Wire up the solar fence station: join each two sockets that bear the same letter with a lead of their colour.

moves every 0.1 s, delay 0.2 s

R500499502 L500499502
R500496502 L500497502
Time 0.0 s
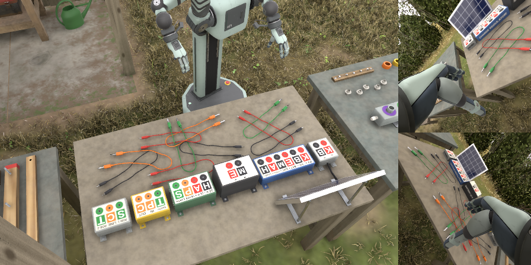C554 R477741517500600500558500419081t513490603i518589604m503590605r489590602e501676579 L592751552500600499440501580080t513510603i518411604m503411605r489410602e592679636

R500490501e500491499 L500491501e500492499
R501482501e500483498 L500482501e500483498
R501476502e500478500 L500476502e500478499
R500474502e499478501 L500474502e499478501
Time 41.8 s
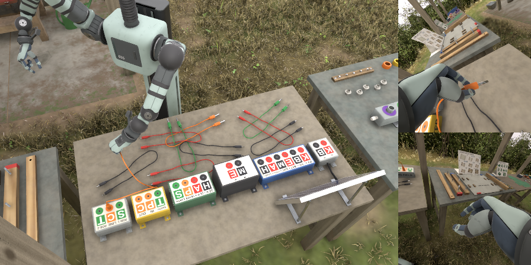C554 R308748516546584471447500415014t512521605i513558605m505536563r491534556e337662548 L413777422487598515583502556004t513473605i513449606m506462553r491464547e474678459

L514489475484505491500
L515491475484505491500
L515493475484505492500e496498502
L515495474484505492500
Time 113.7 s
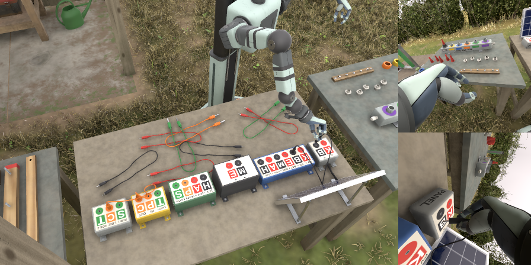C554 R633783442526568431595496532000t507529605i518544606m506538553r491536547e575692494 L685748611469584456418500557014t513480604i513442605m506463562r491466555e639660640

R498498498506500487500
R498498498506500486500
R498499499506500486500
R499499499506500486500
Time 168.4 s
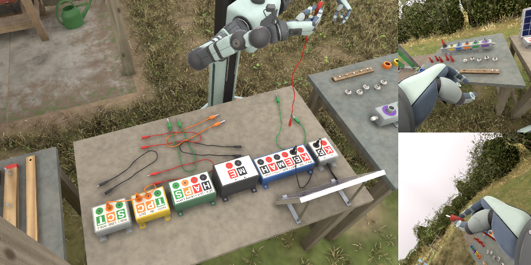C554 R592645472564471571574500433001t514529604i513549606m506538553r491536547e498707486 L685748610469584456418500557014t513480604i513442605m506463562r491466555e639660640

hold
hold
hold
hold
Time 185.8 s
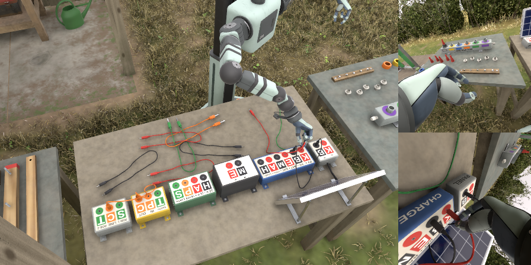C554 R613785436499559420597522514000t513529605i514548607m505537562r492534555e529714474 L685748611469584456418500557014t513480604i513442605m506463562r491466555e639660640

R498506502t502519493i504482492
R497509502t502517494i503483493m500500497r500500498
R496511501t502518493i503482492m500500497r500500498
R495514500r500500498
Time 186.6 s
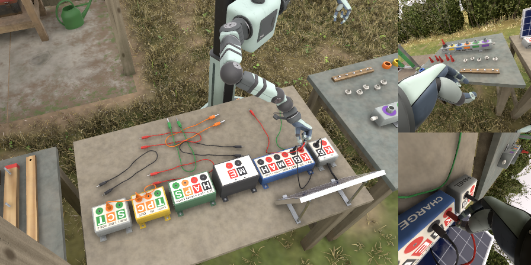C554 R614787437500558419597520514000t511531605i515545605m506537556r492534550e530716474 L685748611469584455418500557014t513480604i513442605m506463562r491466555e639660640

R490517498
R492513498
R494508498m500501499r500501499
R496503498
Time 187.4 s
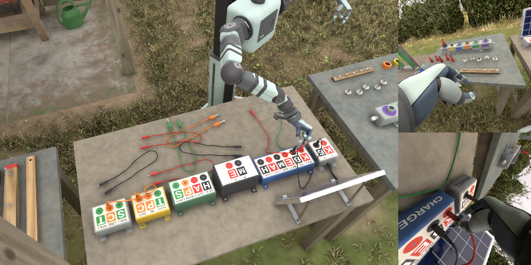C554 R614787436499559420597521515000t512531605i516545606m506538553r491536547e530714474 L686748611469584456418500557014t513480604i513442605m506463562r491466555e639660640

R498499501500500500500
hold
hold
hold
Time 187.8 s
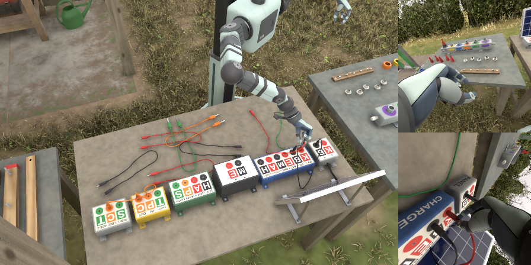C554 R614787436499560420597521515000t513531605i516545606m506538553r491536547e530714474 L685748611469584456418500557014t513480604i513442605m506463562r491466555e639660640

R499499501500500500500
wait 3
Rt502518493r500501500
Rt501511496i500490495m500499502r500500502
Rt500498499i498502499m500498506r500499504
Rt500491500i498512500m500499506r500498508
Rt500489500i498513500m500500505r500498506
Ri498511500m500501505r500499504
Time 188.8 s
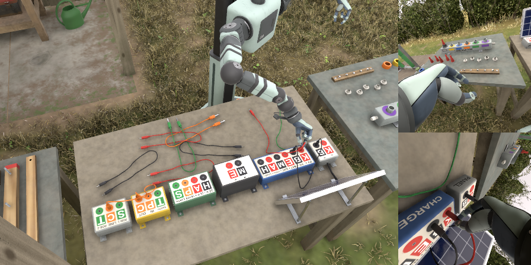C554 R614787436499560420597521515000t513530604i515547605m506536557r492535550e530714474 L685748611469584456418500557014t513480604i513442605m506463562r491466555e639660640

Rt500496500i499504500
hold
hold
Rt500501500
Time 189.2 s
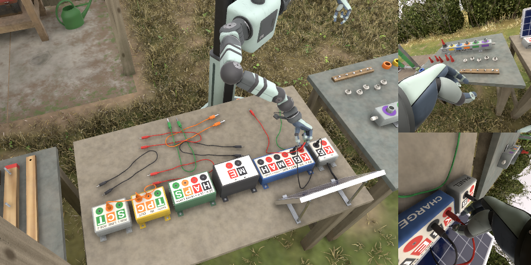C554 R614787436499560420597521515015t513520605i513559605m506537563r492534555e530714474 L685748611469584456418500557014t513480604i513442605m506463562r491466555e639660640

R499498502
R497493507499500501500
R495487513500500501500
R492481521504500501500
R489480525508501500500
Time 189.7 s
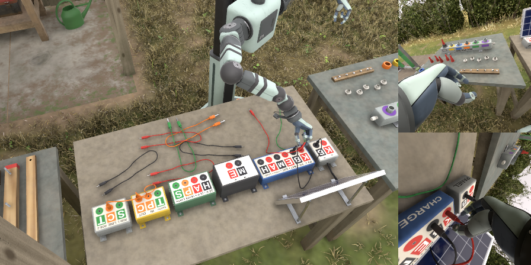C554 R613785438499559419596522515014t513521605i513558605m506537563r492534555e529713474 L685748610469584456418500557014t513480604i513442605m506463562r491466555e639660640

R488483524512501500500
R487487522516501501500
R485489521518501502500
R484491520518500502500
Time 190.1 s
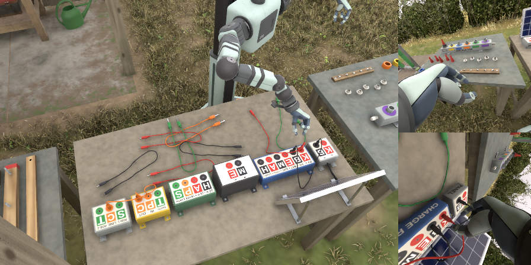C554 R609778449498570429597520517014t513521605i513558605m506537563r492534555e523708476 L685748611469584456418500557014t513480604i513442605m506463562r491466555e639660640

R484493519518500502500
R483495519518500502500
R482497519518500502500
R482498519518500502500
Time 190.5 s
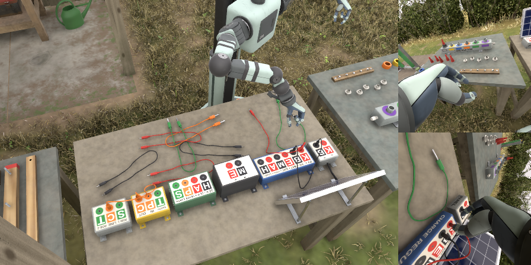C554 R602775458496587450596517522014t513521605i513558605m506537563r492534555e516707478 L685748611469584456418500557014t513480604i513442605m506463562r491466555e639660640

R482499519518500503500
R482501518518499503500
R482503517518499503500e490511501
R482504517518499503500e491511501
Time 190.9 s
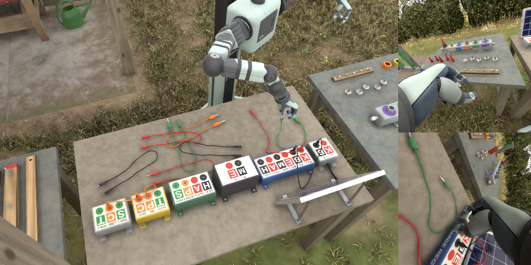C554 R595775467493597475596513526014t513521605i513558605m506537563r492534555e510709479 L685748611469584456418500557014t513480604i513442605m506463562r491466555e639660640

R482505516518499503500
R482506516517499503500
R482508516517499504500
R482510516518498504500
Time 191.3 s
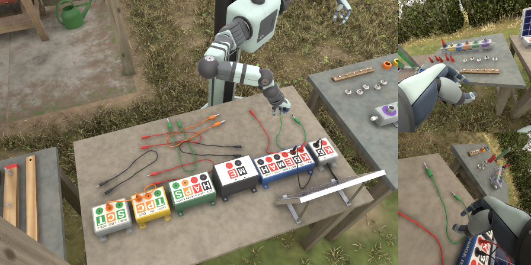C554 R587777475490599502595509531014t513521605i513558605m506537563r492534555e506714480 L685748610469584456418500557014t513480604i513442605m506463562r491466555e639660640

R483511516518498504500
R483513515517498504500
R484514514517498505500
R485516514517498505500
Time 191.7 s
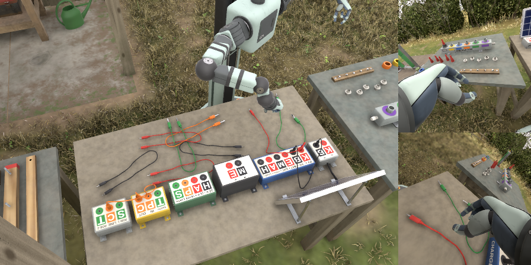C554 R580782482484595527593506535014t513521605i513558605m506537563r492534555e506716480 L685748611469584456418500557014t513480604i513442605m506463562r491466555e639660640

R486518513517498505500
R487519512517497505500
R489521511517497505500
R490523510516498505500
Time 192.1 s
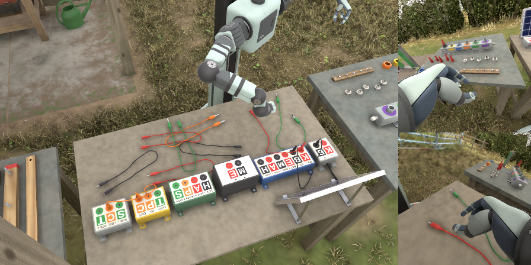C554 R573789489476584550592503539014t513521605i513558605m506537563r492534555e510718478 L685748611469584456418500557014t513480604i513442605m506463562r491466555e639660640

R492524509510499503500
R494523507504499501500
R497513504
R499504502500500500500
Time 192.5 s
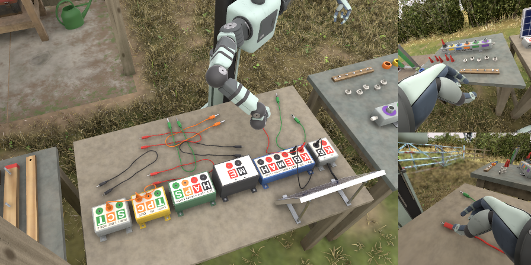C554 R569799493470571564591500542014t513521605i513558605m506537563r492534555e517722475 L685748610469584456418500557014t513480604i513442605m506463562r491466555e639660640

hold
hold
R498504504t500497500i500502500
R496508507
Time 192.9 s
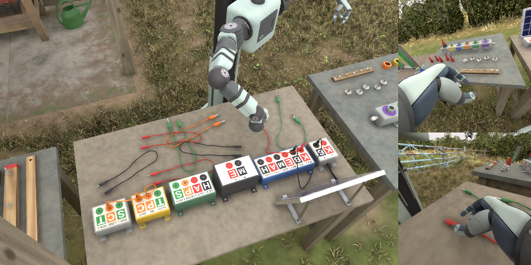C554 R569801493470571564590500543014t513521605i513558605m506537563r492534555e518723475 L685748611469584456418500557014t513480604i513442605m506463562r491466555e639660640

R496510508t500498500
R497509507
R497508506500501500500
R498507504
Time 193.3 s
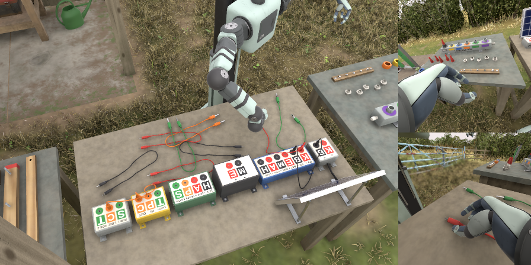C554 R568805496470571564590500543017t513518605i513560605m506537563r492534555e517725475 L685748611469584456418500557014t513480604i513442605m506463562r491466555e639660640

R498507503
R498506502
R499503502
hold
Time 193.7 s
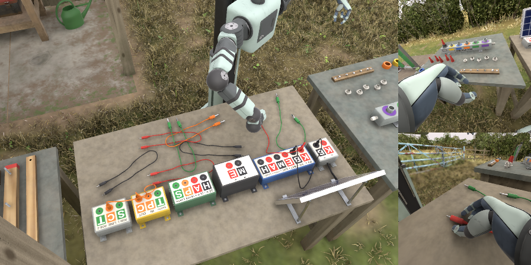C554 R567808497470571564591500542018t513518605i513560605m506537563r492534555e517726475 L685748611469584456418500557014t513480604i513442605m506463562r491466555e639660640

hold
Rt499500500
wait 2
R499501500
R499502500
Rt498500500
Ri499500500
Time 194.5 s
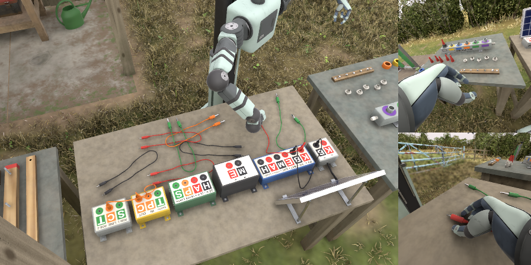C554 R567809497470571564591500542017t514519605i513560605m506537563r492534555e517726475 L685748611469584456418500557014t513480604i513442605m506463562r491466555e639660640

hold
Rt497499500
Rt497502500i499499500
Rt498505500i499495500
R499502501500500499500t499505500i500495500
R499502501t499506500i500494500
Rt499505500i500493500
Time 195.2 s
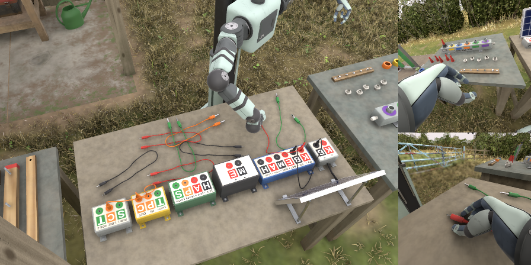C554 R567808497471571564591499542014t514521605i513559606m506537563r492534555e517726475 L685748611469584456418500557014t513480604i513442605m506463562r491466555e639660640

Rt498505500i500493500
Rt498506499i500492499
Rt499506499i501491499
Rt499506499i501492499
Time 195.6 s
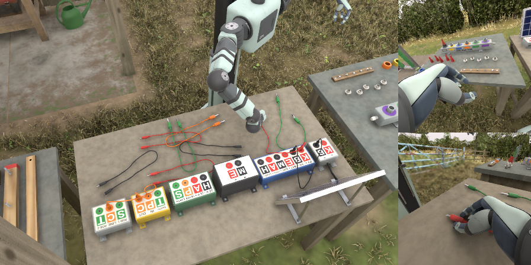C554 R567808497471571564591499542007t514526605i513553606m506537563r492534555e517726475 L685748611469584456418500557014t513480604i513442605m506463562r491466555e639660640

Rt498503500i500496500
Rt499505498i501492497m500500499
Rt500512495i502486494m500500497r500500498
R498501501t500517493i503482492
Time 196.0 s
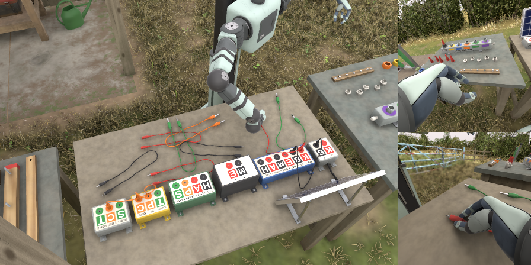C554 R567808497471571564591499542003t514528605i514550606m506537563r492534555e517726475 L685748611469584456418500557014t513480604i513442605m506463562r491466555e639660640

R499499501i502484493m500500497r500500497
R499496501m500500497
R499494501t501514495i501486494r500500498
R499493501t501509497i501492497m500500497r500500498
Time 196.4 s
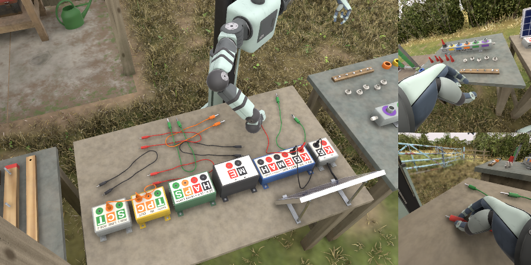C554 R567808497471571564591499542001t513529604i513548605m506537559r492534552e517726475 L685748610469584456418500557014t513480604i513442605m506463562r491466555e639660640

R500495500t501507498i501493498r500500498
Rm500500497r500500498
Rr500501498
Rm500500498
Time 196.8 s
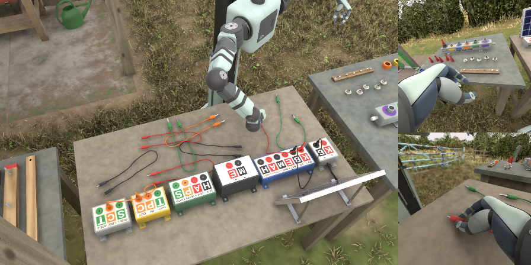C554 R567806497471571564591499542002t513529604i513549606m506537556r492534550e516725475 L685748611469584456418500557014t513480604i513442605m506463562r491466555e639660640

R500498501t502509497i502491497r500501499
R500492501t502511497i502489496r500501499
R500485500m500501499
R502480499498500499500t502512497r500501499
R505477498495501498500t502512496r500501499
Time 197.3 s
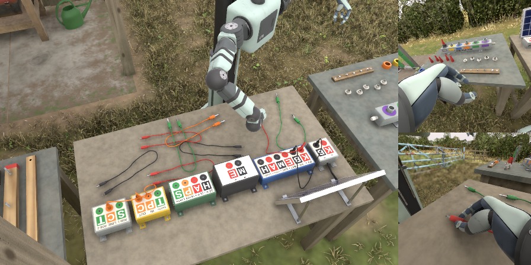C554 R567804497471571564591499542002t513529604i514549605m506537554r492535548e515724476 L685748610469584456418500557014t513480604i513442605m506463562r491466555e639660640

R509473496491502496500
R513470494488502494500
R518469491485503493500e483497507
R523471488484504492500
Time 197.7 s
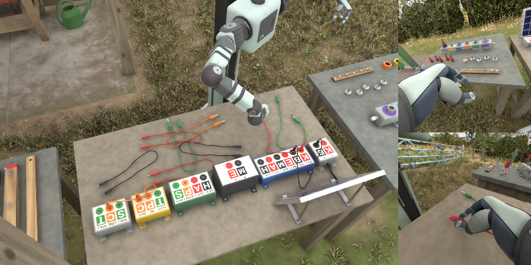C554 R570794495475578558591499540002t514529604i514549605m506538553r492536547e508720478 L685748610469584456418500557014t513480604i513442605m506463562r491466555e639660640

R526474486483504492500
R529477486483503493500
R530481485483503493500
R531484484483504492500
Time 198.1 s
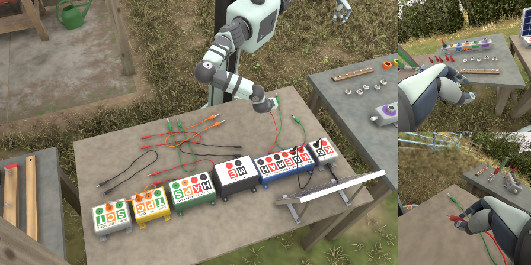C554 R581783489487592538593498536002t514529604i514549605m506538553r492536547e505718480 L685748611469584456418500557014t513480604i513442605m506463562r491466555e639660640

R532486483483504493500
R532488483483504493500
R532491483483504493500
R532493483482504493500t502512496i502487496
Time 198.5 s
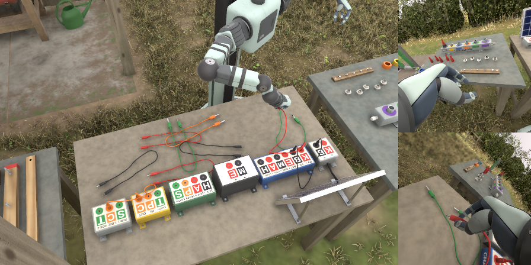C554 R595776481498599514595497531002t514529604i514549605m506538553r492536547e510713478 L685748611469584456418500557014t513480604i513442605m506463562r491466555e639660640

R533495482482504494500
R533497482482504494500i502487495
R532499482482504494500t501515495i502485494
R532500481482504494500t501518493i503483492
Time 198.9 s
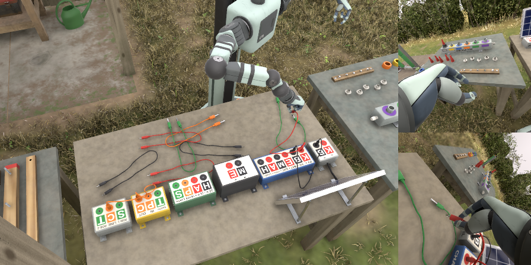C554 R610774472507599487596496526002t515529604i514549606m506538553r492536547e519709477 L685748611469584456418500557014t513480604i513442605m506463562r491466555e639660640

R532502481483504495500t501520492i504481491e528499496
R531504480483504495500t502522490i504479490e529503496
R531507480482504495500t502525489i504477489e530505497
R530509479482504495500
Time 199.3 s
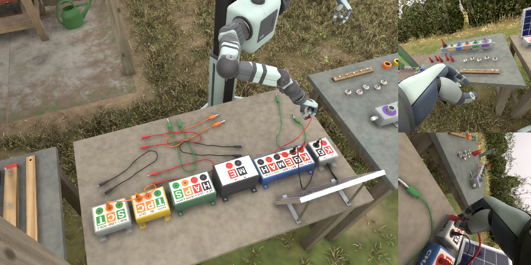C554 R624774462513591462598495522002t515529604i513548605m506538553r492536547e531709475 L685748611469584456418500557014t513480604i513442605m506463562r491466555e639660640

R528513479482505495500i505477488
R525515478483505495500
R519518480488503497500
R512517483494501499500
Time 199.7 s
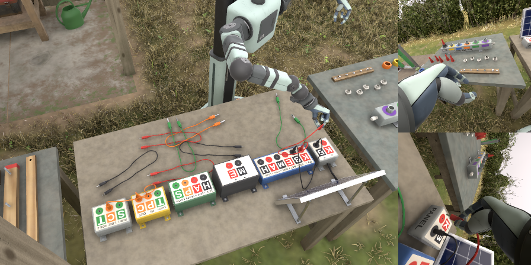C554 R637778452515577438598494516001t515530604i513548605m506538553r492536547e544712475 L685748611469584456418500557014t513480604i513442605m506463562r491466555e638660640

R505511490t501521491i504480491
R501503497499500499500t500514495i502487495m500500499
Rt500511496i502489496
hold
